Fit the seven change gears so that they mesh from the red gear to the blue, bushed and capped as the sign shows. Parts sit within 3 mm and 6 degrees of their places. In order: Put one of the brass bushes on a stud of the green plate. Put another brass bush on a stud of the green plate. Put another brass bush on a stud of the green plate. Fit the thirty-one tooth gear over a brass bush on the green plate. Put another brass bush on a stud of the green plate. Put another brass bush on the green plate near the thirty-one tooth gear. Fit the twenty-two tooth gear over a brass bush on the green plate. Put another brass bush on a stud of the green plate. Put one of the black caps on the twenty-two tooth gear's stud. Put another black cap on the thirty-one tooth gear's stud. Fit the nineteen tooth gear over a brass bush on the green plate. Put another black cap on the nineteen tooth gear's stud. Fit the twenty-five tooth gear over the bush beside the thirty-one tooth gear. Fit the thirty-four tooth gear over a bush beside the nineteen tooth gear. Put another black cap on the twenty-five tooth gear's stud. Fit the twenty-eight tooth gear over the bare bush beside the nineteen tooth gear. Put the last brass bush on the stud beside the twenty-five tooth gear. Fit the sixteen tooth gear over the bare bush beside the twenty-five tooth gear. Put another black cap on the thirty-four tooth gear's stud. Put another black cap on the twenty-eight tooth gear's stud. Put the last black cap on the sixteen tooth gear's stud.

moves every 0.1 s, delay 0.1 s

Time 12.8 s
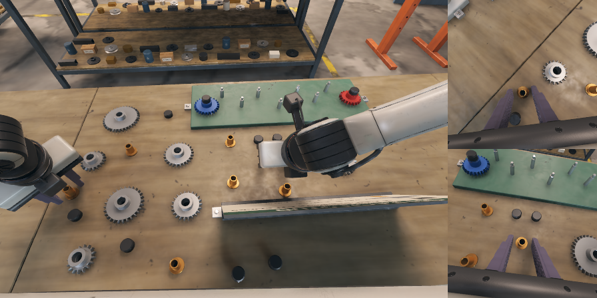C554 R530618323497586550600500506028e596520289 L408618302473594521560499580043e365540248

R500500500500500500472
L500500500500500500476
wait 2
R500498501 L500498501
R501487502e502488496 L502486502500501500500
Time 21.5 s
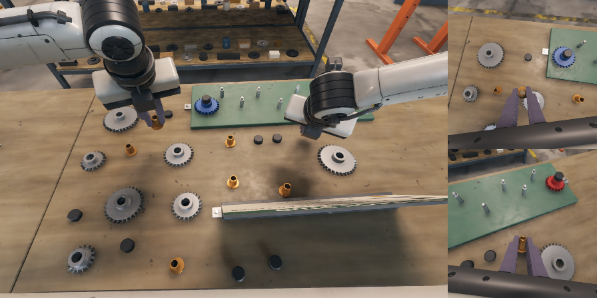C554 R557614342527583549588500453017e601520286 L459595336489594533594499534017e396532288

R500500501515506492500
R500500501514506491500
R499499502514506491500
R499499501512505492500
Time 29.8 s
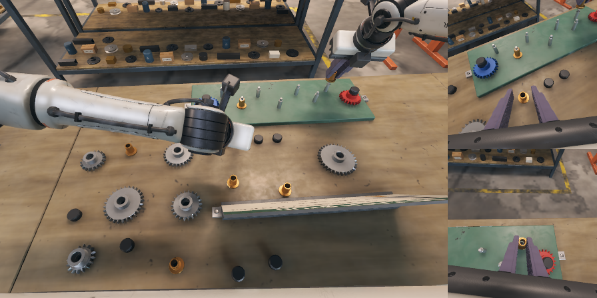C554 R583605390506587550599500489017e602528287 L504613339519576562596500471042e418545297

R500515500 L499508501
R500515500 L500507500
R500515500 L501506500
R500512500499500500500 L500505500
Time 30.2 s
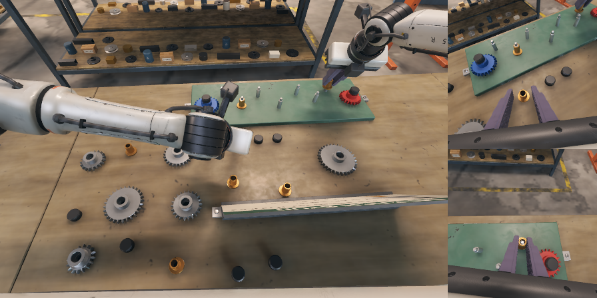C554 R583611390506586550599500489017e601531288 L504616339519576562596500471042e418547297

R500510500 L500504500
hold
R500501500 L500501500
hold
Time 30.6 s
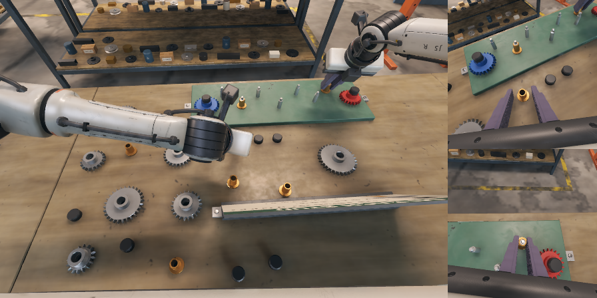C554 R583614390506587549599500488017e600532288 L504617339519576562596500471042e418547297

R500501499500500500513 L499500500500500500460
L500500500500500500460
L500500500500500500460
R500501500
L500500500
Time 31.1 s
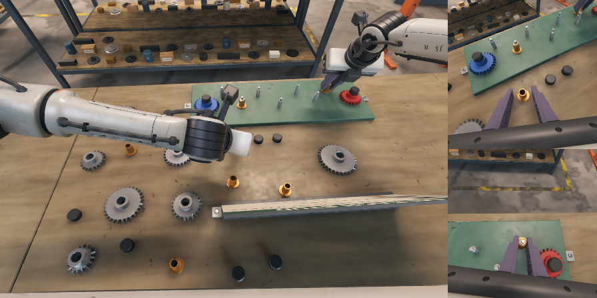C554 R583614390506587550599500488017e600532288 L504617339519576562596500471042e418547297

L500500500500500500478
R500497500 L500498500
R500486499 L501487502
R500474496500500500524 L503474505500501500500
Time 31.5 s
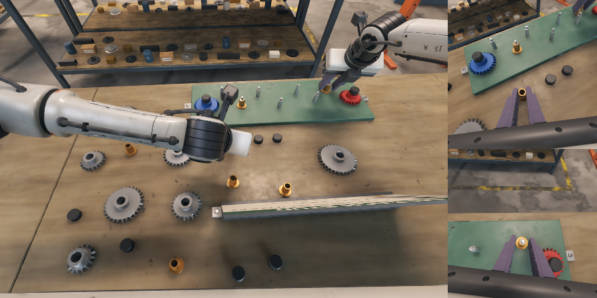C554 R583614390506587549599500488030e600532288 L504617339519577562596500471017e418547297

R498471484 L507465512500502500500
R495475469 L511462521500502500500
R494486457e527480475 L517470532500503500500
R494497450 L521482540500505500500
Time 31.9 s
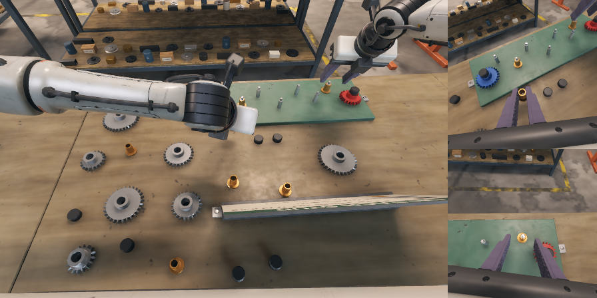C554 R582602383506587550599500488054e607525282 L507603345520577561595500469017e419539298

R493501448 L523492544500506500500
R493502447 L523497545501505500500
R492501447 L523499545501505499500
R492501447e518500474 L523500545501505499500
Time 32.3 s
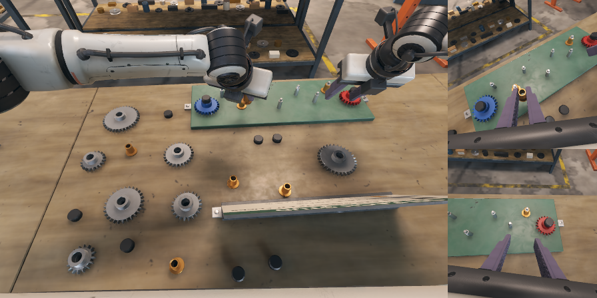C554 R578602357506586550599500488054e621522266 L518598366524577559592500462017e434538300

R493502447 L521501541501505500500
R493505448e517514474 L518503534501504500500
R494515452499501500500 L511508521
R495525460 L504512509501501500500
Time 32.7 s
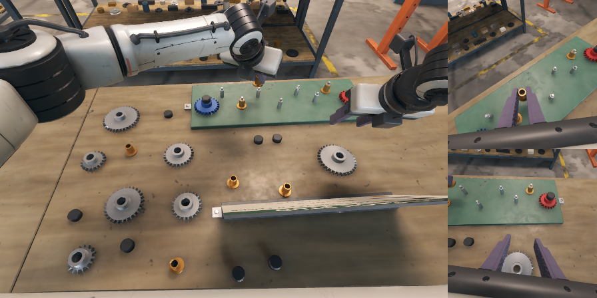C554 R575602337506586550599500489054e627525257 L526599381528577557590500456017e446540299

R496526475 L500510503
R498521489
R499513497
hold
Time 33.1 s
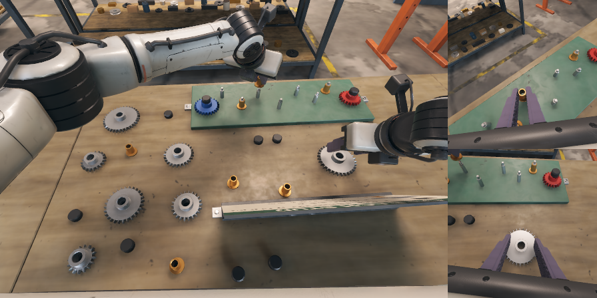C554 R573613325506587550599500488054e629530254 L527602384529577557589500455017e449542299

hold
hold
R500502500 L500505500
R501504500 L501511499
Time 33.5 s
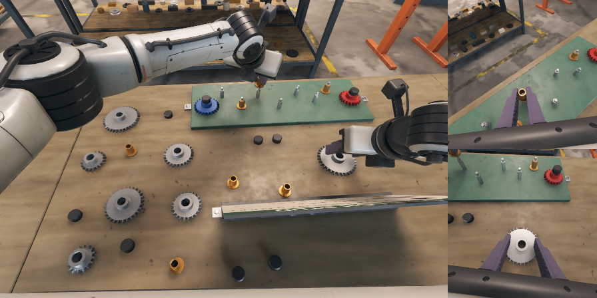C554 R573614325506587549599500488054e629530254 L527602384529577557589500455017e449542299

R501506500500499500500 L501515499
R500506500e501506499 L500515500501500500500
R500505500e501507499 L500515500
R500503500 L500515499
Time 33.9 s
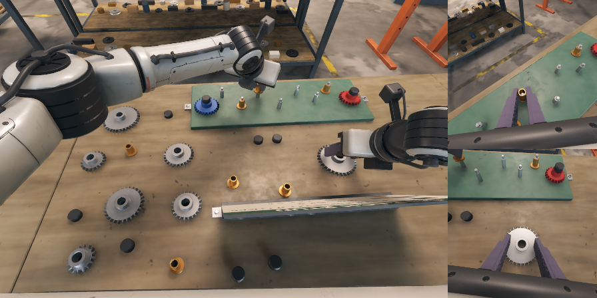C554 R573616325506587549599500489054e629532254 L527609384529576558589500455017e449545298

R500503500 L500512499
R500503500 L500510499
L500506499
hold
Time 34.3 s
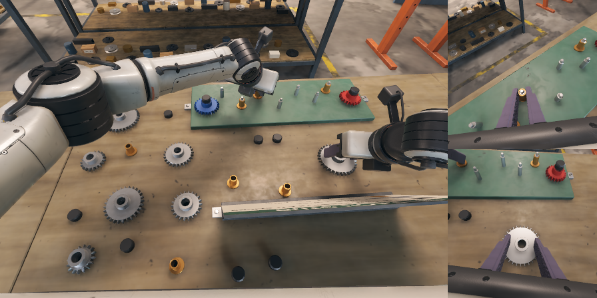C554 R573617325506587549599500488054e629533254 L527614384529576558589500455017e450548298

R500500499500500500460 L500500499499500500513
R500500500500500500460
R500500500500500500460
hold
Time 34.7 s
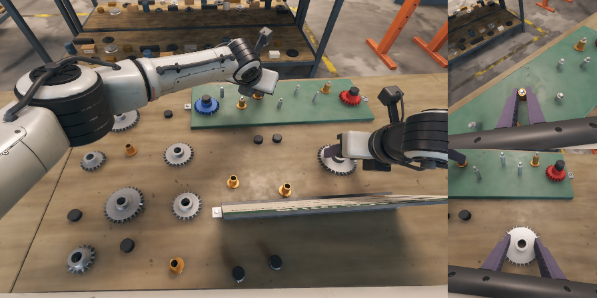C554 R573617325506587549599500488054e629533254 L527614384529576558589500455017e451549298

hold
R500500500500500500466
R500498500 L499497501
R500488501 L499486500
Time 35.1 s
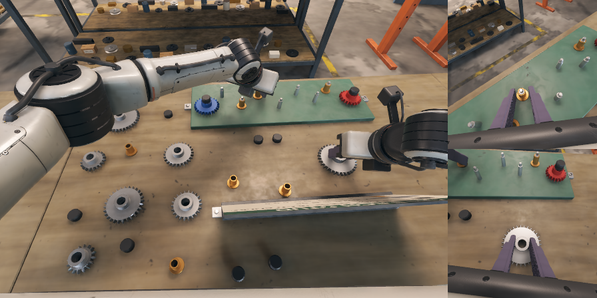C554 R573617325506587549599500489031e629533254 L527614383529577557589500455030e451549298

R501476505 L496474498500499500512
R501464513 L485467492500498500500
R502458521 L473469485499496500500e464477505
R503461530501499500500 L462481478498494501500e457480502
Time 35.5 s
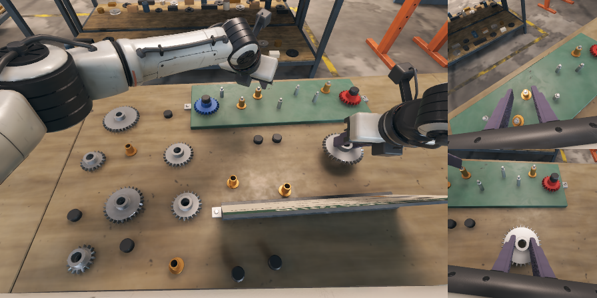C554 R574604330506587549599500489031e629529254 L521601380527577558591500458042e440541300

R505470537 L455495474497492501500e454488498
R506483543501499500500 L452501473497492501500
R506492547e486492523 L451501472497492501500
R507497547501499499500e484495525 L451502472496492501500
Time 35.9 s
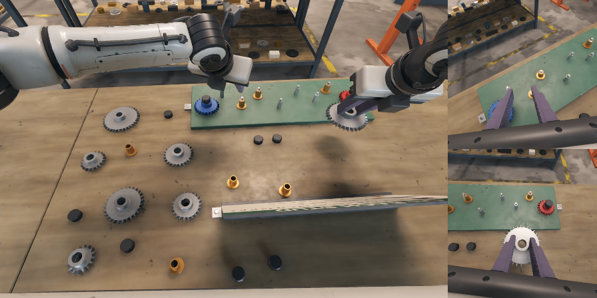C554 R577596349504587549600500490031e625524262 L500599368519579558595500469042e419537298

R508498548e483495524 L452501472496492501500
R507499547501499500500 L452501472497492501500
R507498547501498500500 L451502472497492501500
R507498548 L451501472496492501500
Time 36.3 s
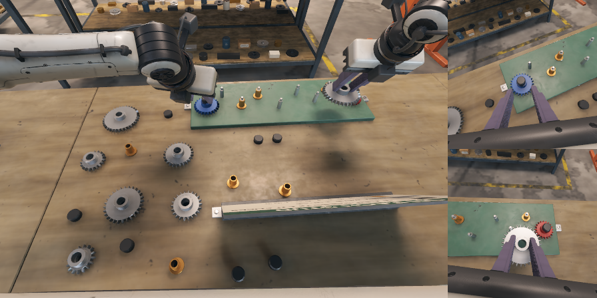C554 R580595370503587549600500493031e616524273 L479599356512581557598499481042e401535291

R507499547 L451501472496491501500
R506503541502499499500 L452501472496491501500
R505508534 L452502472496492501500
R504513520 L452503472497492501500
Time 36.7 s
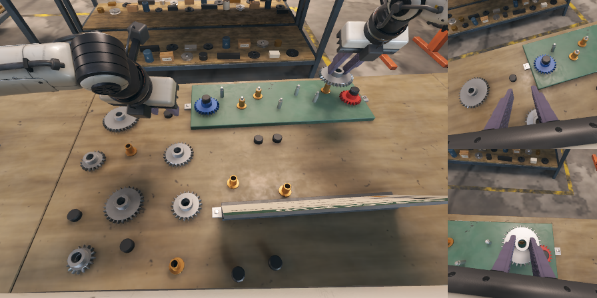C554 R583597388503587550600500494031e605528284 L457599344504584554600499493042e386534280

R502513508 L452506473497492501500e470498468
R501508501 L457517475497493500500
R500502500500500500500 L465527479497494500500
L478528487498496500500
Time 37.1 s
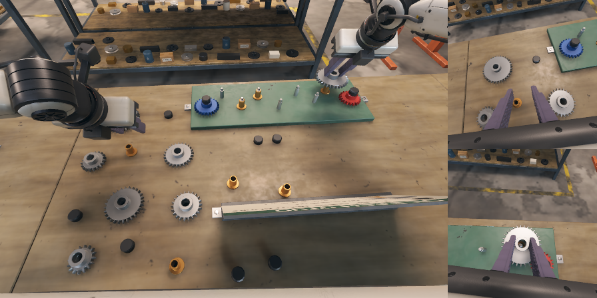C554 R583602391503587550600500494031e603530286 L439607334498586551600500504042e374537266

L491521495
L497512498
hold
hold
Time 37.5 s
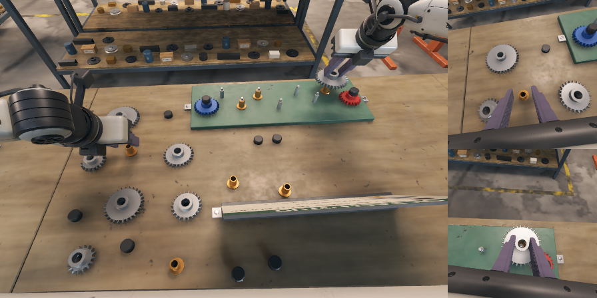C554 R583602391503587550600500494031e603530286 L436612332498586550600499505042e373539264

hold
R500504499 L500503499
R500509499501500500500 L500507499500500501500
R500512500 L500508500
R500511500 L501507500
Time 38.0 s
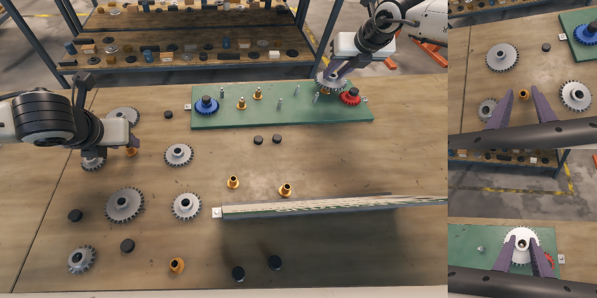C554 R583605391503586550600500494031e603532286 L436614332497586550600500505042e373539265

R499511499 L500507499
R500511499 L500506499
R500508500 L500505499
R500506500 L500504500500499500500
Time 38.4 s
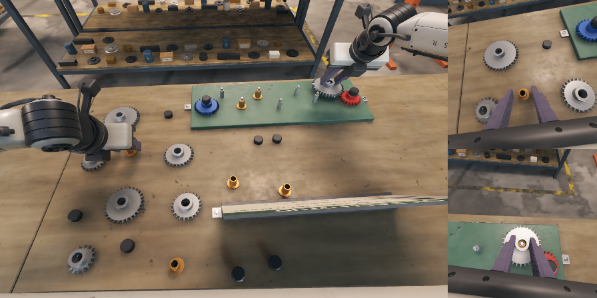C554 R583611391503586550600500494031e602534287 L436617332497586550600500505042e373541265

R500503500
hold
hold
R499499500500500500510 L500500499500500500460
R499499500500500500509 L500500499500500500460
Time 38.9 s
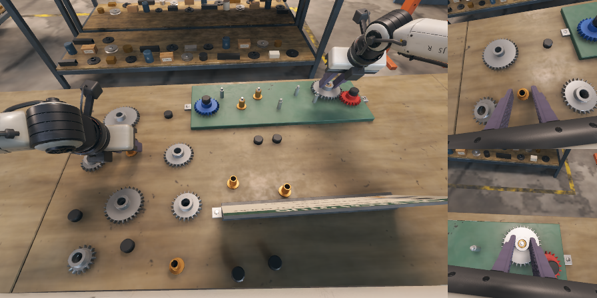C554 R583613391503586550600500494031e602536287 L436618332496586550600501506042e374541266

L500500500500500500460
hold
L500500500500500500461
hold
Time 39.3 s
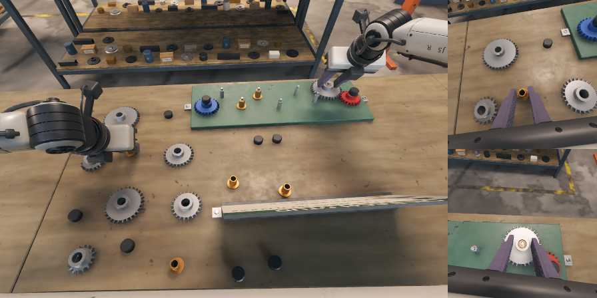C554 R583612391503586551600500494040e602535287 L436618332496586550600501506017e374541266

hold
hold
R500494499 L500493501
R499481498 L502482502
R493473492499499500500 L507470505500501500500
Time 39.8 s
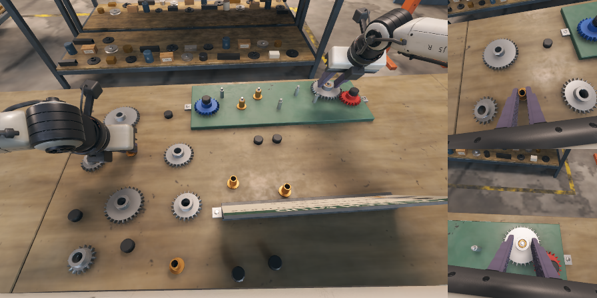C554 R583610391503586550600500494040e603533286 L436616333496586550600501506017e374540266

R484475482499498500500 L513462511
R475484472498497500500e512482489 L520461517500502500500e514480518
R468494465497496500500e510485490 L528467523500503500500e521482526
R464499462497496500500e508490492 L532477527500503500500
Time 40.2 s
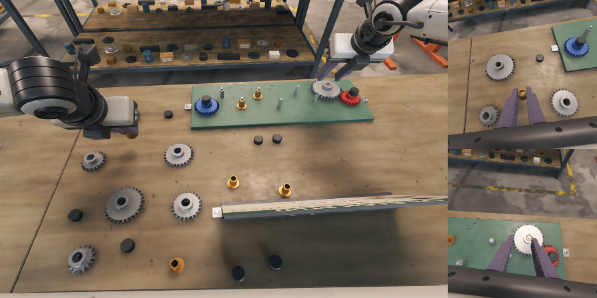C554 R574601381501587549600500498040e607526282 L444600339498586550600500504017e380532274

R464501461497496500500e506493494 L536489530500503500500
R464501460497496500500e503493496 L538496532501503500500
R464500461497496500500e501494498 L538499533501503499500
R463501461497496500500e499495500 L538500533501503499500
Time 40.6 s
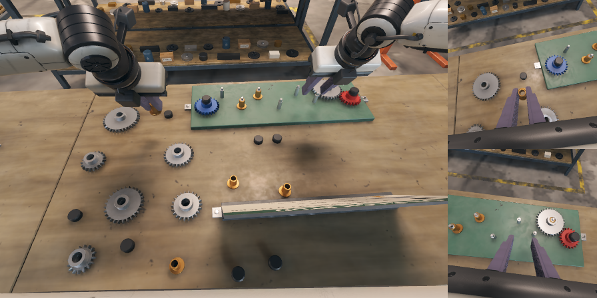C554 R560601366499589546600500503040e609523280 L458595350499587550600501500017e391531284

R462500461497496501500e495495503 L538500533501503500500
R463501461497496500500e494494504 L538500532501503500500
R464500461497496500500e489493507 L538500532501504499500
R463500461497496500500 L538500533501504500500
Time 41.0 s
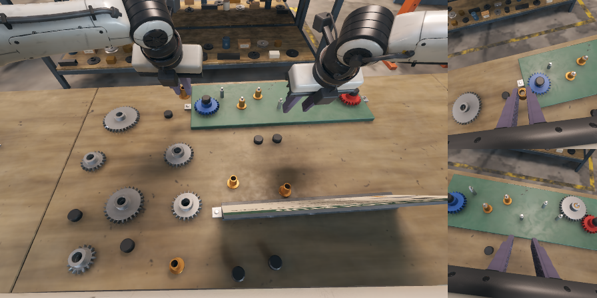C554 R543601349496590543600500509040e607521281 L475595364502587549600501496017e409531294

R463500461497496500500 L538500533501503500500
R464501461497496500500 L536503530501503500500
R464501461497496500500 L531509527
R463501461497496500500e473493514 L522514520502502499500
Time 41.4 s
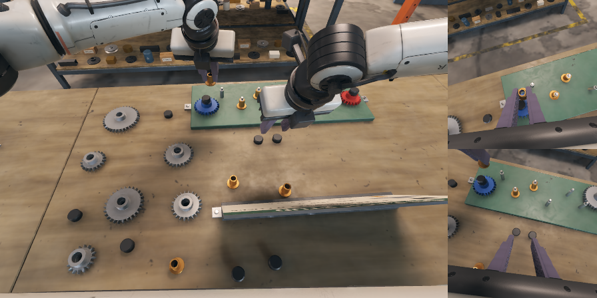C554 R525601329494592539599500515040e598519287 L494596379504587549599501490017e435535300

R464502461497496500500 L510517511
R466508463497496499500 L501514504
R469520467497497500500 L499507501500500500500
R477526476498497500500
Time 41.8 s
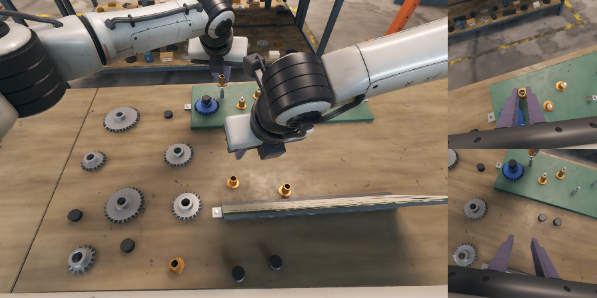C554 R509604313493593535598499521040e584519294 L498602384506586550599500489017e439538300

R489524487
R496516495
R499507499
hold
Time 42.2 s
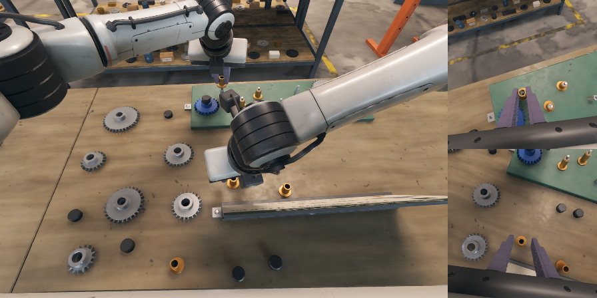C554 R504612308493594534597500523040e579523297 L498602384506587550599500489017e439538300

hold
hold
R500503500e499499500 L501506501
R500507500e500501501 L501512501
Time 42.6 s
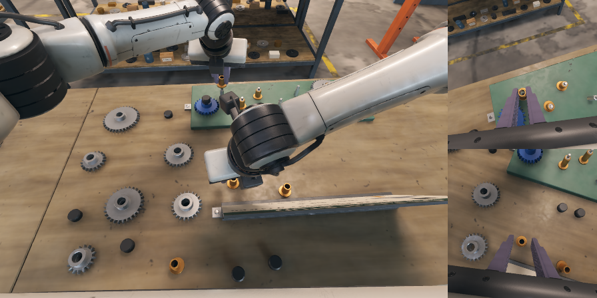C554 R504613308492594534597500523040e579523297 L498603384505587550599500489017e439539300

R500509501e498503501 L500515500
R500508500e499505501 L500515500
R500506500e500505501 L500516500
R500505500e500503501 L501514500
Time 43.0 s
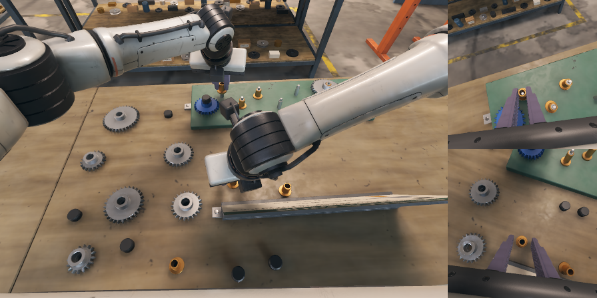C554 R504616308492594534597500523040e578525297 L498609384505587550599500489017e440541300

R500506500 L500512500
R500505501 L500510500
R500503500 L500505500
hold
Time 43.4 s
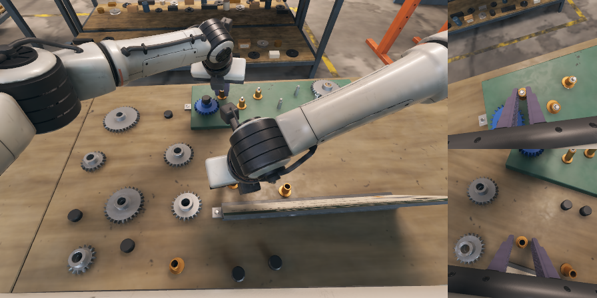C554 R504619308492594534597500523040e578527298 L498614384505586550599500489017e440544299

hold
R500500500500500500460 L500501500500500500513
hold
hold
hold
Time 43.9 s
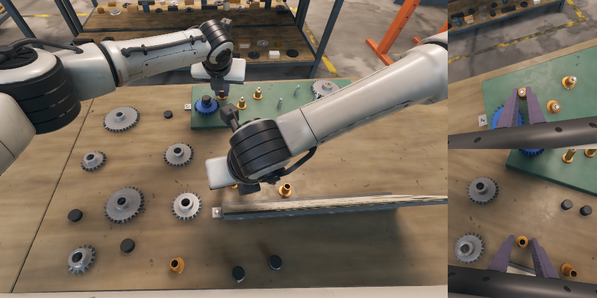C554 R504619308492594534597500523019e578527298 L498614384505586550599500489022e440544299

hold
hold
R500498501
R501487502
R503475504
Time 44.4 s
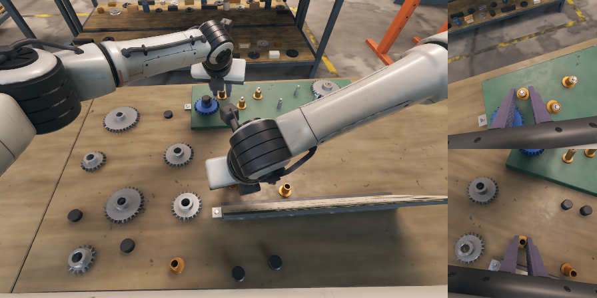C554 R504618308492594534597500523017e579525297 L498615384506586550599500489030e440544299

R508465511500501500500
R513461519500502500500e521475488
R519466528500502500500
R523475535500502500500
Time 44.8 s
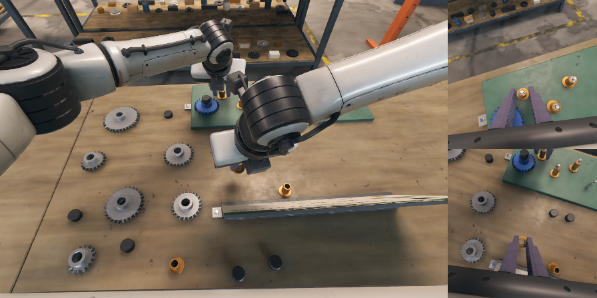C554 R509602314492594534598500521017e587516292 L498614384506586550599500489030e440544299

R526488540500503500500
R528496542500503500500
R529500542500503500500
R529500542e511504495
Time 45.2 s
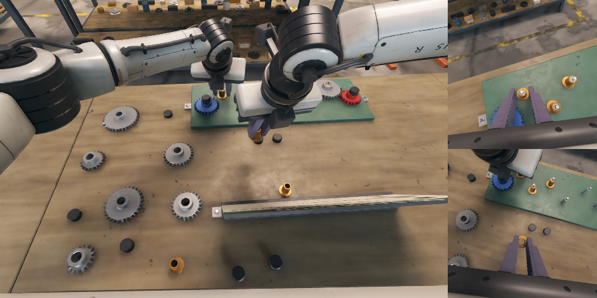C554 R519597330493594533598500518017e595517289 L498614384506586550599500489030e440544299

R528501542501502500500e507503497
R528500543501503500500 L500500500
R528500542501503500500
R528499542501503500500
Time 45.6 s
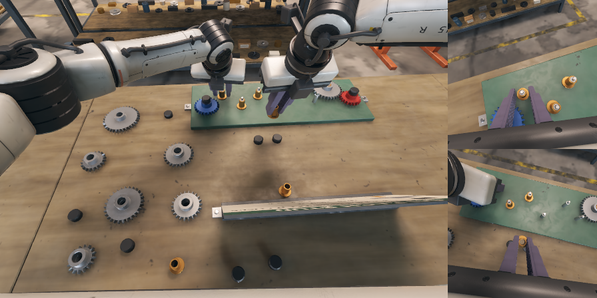C554 R534598351495594533599501514017e599520287 L498614384506586550599500489030e440544299

R529500542500503499500
R528500542501503499500 L500498500
R528500542501503500500 L500486499
R527500541501503500500 L499473496500500500524
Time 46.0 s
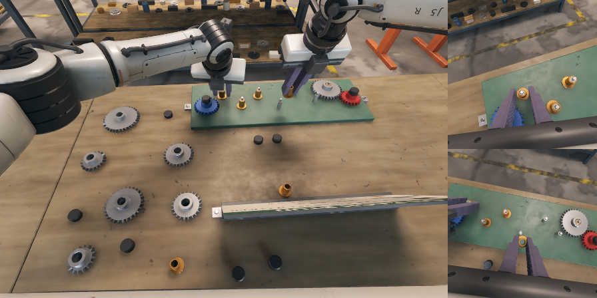C554 R547598369497594534600500509017e596524290 L498614384505587550599500489030e440543299

R525502537 L496466484499500500500
R521506532501502500500 L493469470498500500500e471477500
R512511520 L490481457497500500500
R504514508 L488494449496500501500
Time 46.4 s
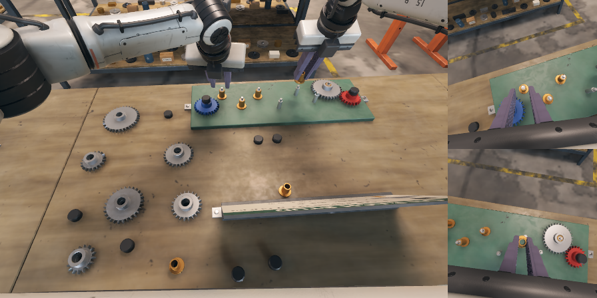C554 R557599383497594533600501506017e590528293 L497601377506587549599500489031e432536300

R501509502 L488500446496500501500
L488501446496500501500
R500500500 L487501446496500500500e473494492
Re499496500 L487501445496500500500
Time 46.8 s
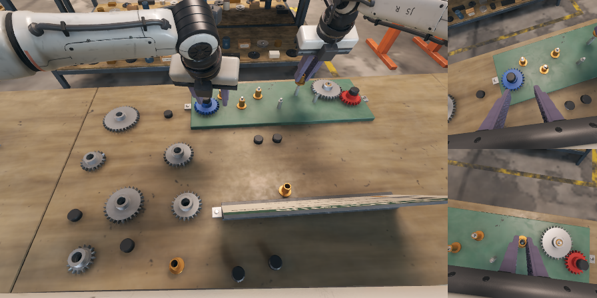C554 R558603386497594534600501506017e589531294 L491599351505589545599500488054e414532296

L488502445496500501500
L489501446496500501500
L488502445495500501500
L488502445495500501500
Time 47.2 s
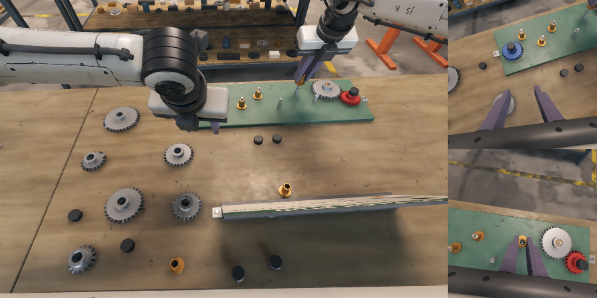C554 R558603386497594534600501506017e589530294 L485599327505591541599500488054e406531293

L488504446496499501500
L488508448496499501500
L489520452496500501500
L491531460
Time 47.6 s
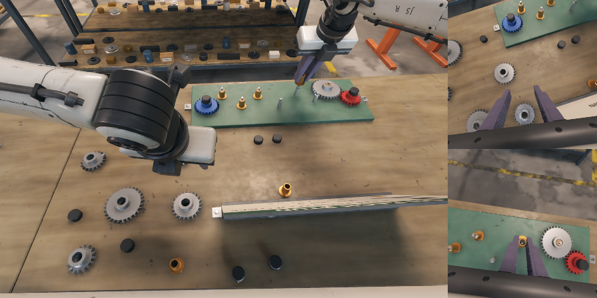C554 R558603386497594534600501506017e589530294 L480602304504593536599500488054e403533292

L495530475498500500500
L498523489
L500513497
L500504499
